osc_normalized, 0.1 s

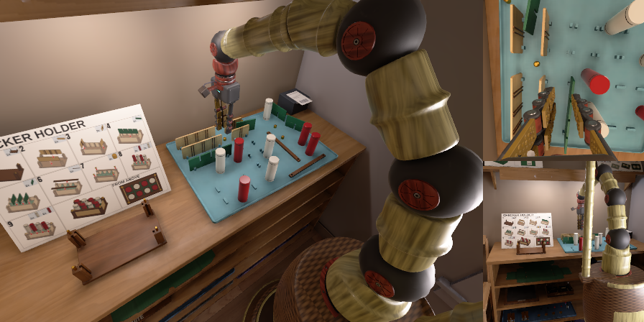R 655 77 944, 0 -1 -100, -98 -21 1, 26. Base. Camera 58 383 1458, 58 -38 -72, -49 -87 7

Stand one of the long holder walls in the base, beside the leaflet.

[0.071, 0.121, -0.017, -0.001, 0.007, -0.069, 0.61, 0.000, 0.000, 0.000]
